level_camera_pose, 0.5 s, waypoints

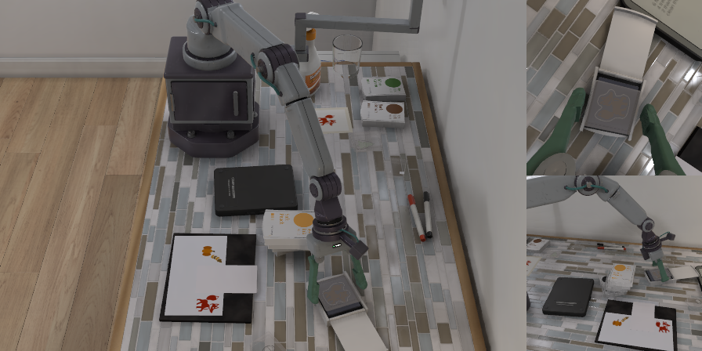R 129 1191 1012, 12 94 -32, -94 0 -35, 87. Camera 1229, -1 66 75, 100 1 0
R532798503512594468406500465087

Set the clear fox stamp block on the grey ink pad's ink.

R532791504512594467406500465100
